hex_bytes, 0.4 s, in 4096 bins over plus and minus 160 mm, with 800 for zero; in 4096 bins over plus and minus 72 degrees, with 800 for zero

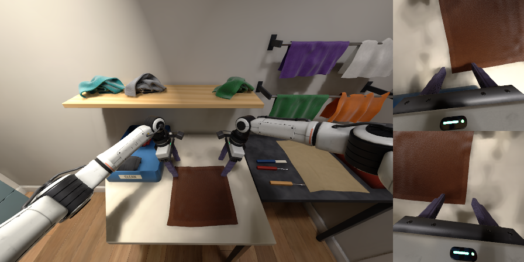R 129 534 409, -23 97 0, 1 0 100, 85. L -99 534 404, 23 97 -1, -1 -1 -100, 82. Base. Head 0 38. Camera 577, 0 61 79, 100 0 0

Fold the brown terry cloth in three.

7F98058338058017F67657EF7F38337FD8028027CE800800800800800
